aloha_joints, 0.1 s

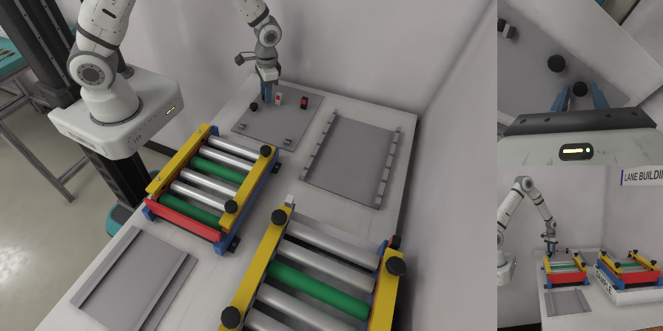R joints -43 34 112 0 34 -3, 421 333 894, -1 0 -100, -70 71 0, 41. Torso joints 522. Base. Camera 797 -386 1501, -34 53 -78, 86 51 -3
[-0.742, 0.592, 1.957, 0.007, 0.599, -0.044, 0.37, 0.522, 0.000, 0.000, 0.000]

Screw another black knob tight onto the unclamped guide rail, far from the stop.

[-0.742, 0.595, 1.960, 0.007, 0.591, -0.045, 0.37, 0.522, 0.000, 0.000, 0.000]
